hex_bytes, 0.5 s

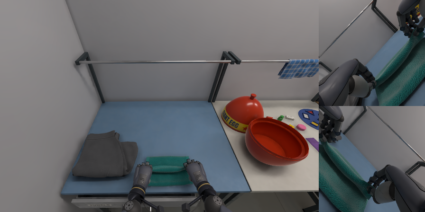R 146 716 310, -5 83 56, -30 -55 78, 0, tips 18 46 121, 23 60 126, 3 58 125, -13 53 122, -28 54 109. L -57 718 299, 1 83 56, -26 54 -80, 0, tips 16 -45 121, 16 -61 126, 3 -56 125, -13 -51 122, -28 -52 109. Base. Head 0 42. Camera 1549, 0 67 74, 100 0 0

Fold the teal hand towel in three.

82D74F8757A67EB7F6FFF8008008008008008008008008008008008008008008008308A98658527F3800FFF800800800800800800800800800800800800800800800800800800800800
